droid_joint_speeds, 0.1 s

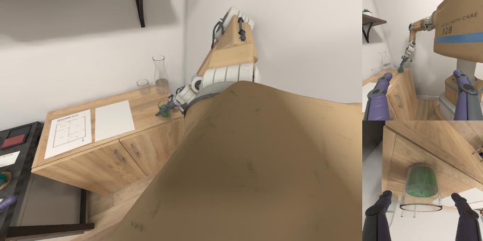R joints -19 100 -45 120 16 -35 14, 318 -534 68, 62 -18 -76, 28 96 0, 126, tips 0 -74 146, 0 71 147. L joints 76 30 -87 69 -56 74 110, 349 70 272, -51 -86 -7, -85 52 -9, 126, tips 0 75 146, 0 -74 147. Torso joints 540. Camera 45 -73 604, 22 -59 -78, -94 -35 0

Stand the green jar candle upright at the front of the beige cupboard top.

[0.08, 0.65, -0.30, 0.41, 0.07, 0.09, 0.43, 0.00, 0.000, -0.026, -0.005, 0.000, 0.000, 0.000, 0.00, 0.00, 0.00, 0.00, 0.00, 0.00, 0.00, 0.00, 0.000, 0.000, 0.000, 0.000, 0.000, 0.000, 0.000]
